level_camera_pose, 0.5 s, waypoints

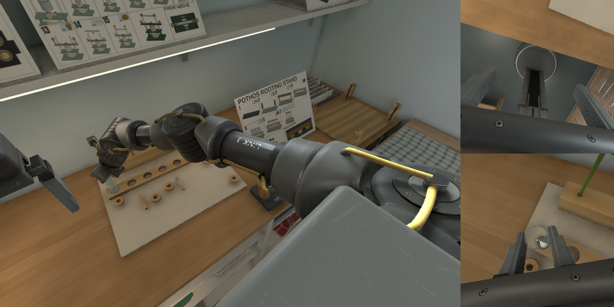R -445 616 485, -55 81 21, 34 0 94, 31. L -270 267 123, 0 100 0, 77 0 64, 110. Base. Head -40 46. Camera 1615, 0 72 69, 100 0 0
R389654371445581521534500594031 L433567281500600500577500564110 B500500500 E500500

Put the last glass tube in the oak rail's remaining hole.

R402638374445581519533500594022
